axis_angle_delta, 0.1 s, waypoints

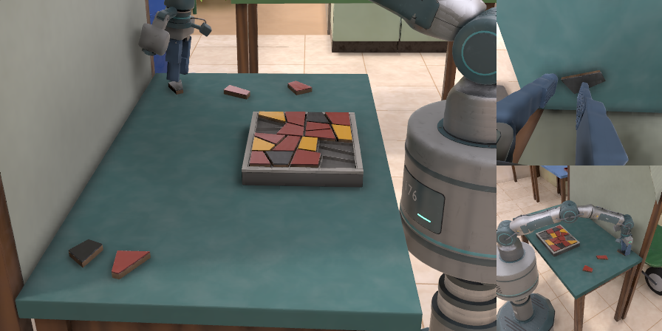R 510 -620 34, 13 -5 -99, 62 78 4, 37. Base. Camera 870 1006 604, -29 -85 -45, -94 33 -2

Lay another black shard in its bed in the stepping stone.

position: 0.3 0.0 -0.8; rotation: 0.30 -0.20 0.93 0.6
base: 0.1 0.0 0.0
